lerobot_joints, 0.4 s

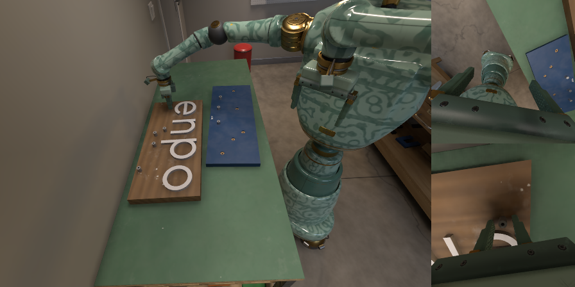R joints 76 79 -98 51 128 -79 32, 355 -702 57, 2 1 -100, -65 -76 -2, 35. L joints 125 11 -95 104 -93 102 -122, 348 -16 333, 0 0 -100, 0 -100 0, 110. Torso joints 380. Base. Camera 842 97 698, -48 -49 -73, -66 75 -6
{"right_j1.pos": 76.4, "right_j2.pos": 79.1, "right_j3.pos": -97.7, "right_j4.pos": 51.2, "right_j5.pos": 127.8, "right_j6.pos": -79.2, "right_j7.pos": 32.1, "right_grip.pos": 32, "left_j1.pos": 125.1, "left_j2.pos": 10.9, "left_j3.pos": -94.7, "left_j4.pos": 103.6, "left_j5.pos": -92.7, "left_j6.pos": 102.1, "left_j7.pos": -121.6, "left_grip.pos": 100, "t1.pos": 380.3, "forward.pos": 0.0, "left.pos": 0.0, "turn_left.pos": 0.0}

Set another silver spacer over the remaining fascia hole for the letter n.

{"right_j1.pos": 76.2, "right_j2.pos": 78.8, "right_j3.pos": -97.7, "right_j4.pos": 50.7, "right_j5.pos": 127.9, "right_j6.pos": -79.1, "right_j7.pos": 31.9, "right_grip.pos": 0, "left_j1.pos": 125.1, "left_j2.pos": 10.8, "left_j3.pos": -94.7, "left_j4.pos": 103.6, "left_j5.pos": -92.7, "left_j6.pos": 102.1, "left_j7.pos": -121.6, "left_grip.pos": 100, "t1.pos": 380.3, "forward.pos": 0.0, "left.pos": 0.0, "turn_left.pos": 0.0}
